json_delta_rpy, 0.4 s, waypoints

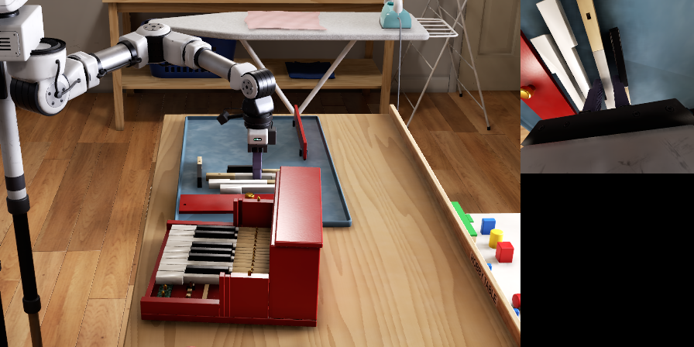R 742 8 28, 0 0 -100, 3 100 0, 20. Base. Camera 654 -1842 843, 5 91 -40, 100 -5 1

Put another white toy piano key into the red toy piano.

{"arm": {"position": {"x": 0.3, "y": 0.2, "z": -1.9}, "rotation": {"roll": 0.0, "pitch": 0.2, "yaw": 0.3}, "grip": 0.08}}
